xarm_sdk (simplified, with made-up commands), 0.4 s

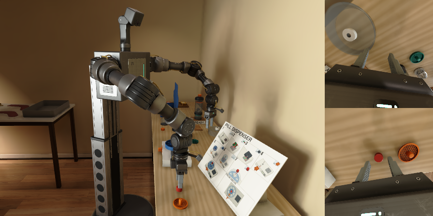R 518 -301 48, 1 0 -100, 45 -89 0, 50. L 524 420 86, 1 0 -100, -31 -95 0, 56. Base. Camera 755 -1108 630, -37 89 -26, 92 39 2
right.set_servo_cartesian([518.4, -300.6, 47.6, 179.9, -0.3, 26.6])
right.set_gripper_position(384)
left.set_servo_cartesian([523.7, 420.1, 86.3, 180.0, -0.3, -18.1])
left.set_gripper_position(432)
base.move(0.0, 0.0, 0.0)

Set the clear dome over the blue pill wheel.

right.set_servo_cartesian([518.6, -300.4, 47.5, 179.9, -0.3, 26.6])
left.set_servo_cartesian([547.5, 453.6, 91.2, 180.1, 0.0, -37.2])
base.move(0.1, 0.0, 0.0)
